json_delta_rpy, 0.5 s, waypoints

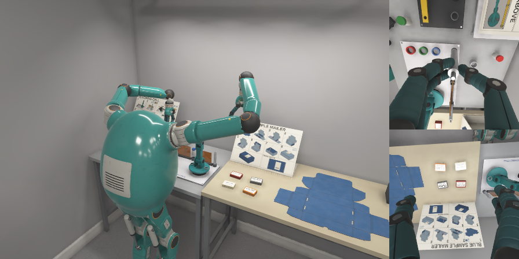R 307 -426 447, -1 1 -100, 0 100 1, 126, tips 0 -75 146, 12 74 147, -12 74 147. L 495 178 228, -1 1 -100, 100 0 -1, 7, tips 0 14 145, 12 -7 146, -12 -12 147. Base. Camera -992 -867 985, 80 45 -40, 49 -87 1

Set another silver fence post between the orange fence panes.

{"right": {"position": {"x": -0.2, "y": 0.1, "z": 0.1}, "rotation": {"roll": 0.1, "pitch": 0.0, "yaw": 0.0}, "index": {"index_x": 0.0, "index_y": -0.1, "index_z": 0.0}, "middle": {"middle_x": 0.0, "middle_y": -0.1, "middle_z": 0.0}}, "left": {"position": {"x": 0.9, "y": -145.8, "z": 10.3}, "rotation": {"roll": -0.2, "pitch": 0.7, "yaw": -0.5}, "grip": 0.00, "thumb": {"thumb_x": 0.0, "thumb_y": -10.9, "thumb_z": -4.7}, "index": {"index_x": 0.0, "index_y": 6.8, "index_z": -2.9}, "middle": {"middle_x": 0.0, "middle_y": 10.5, "middle_z": -4.2}}}
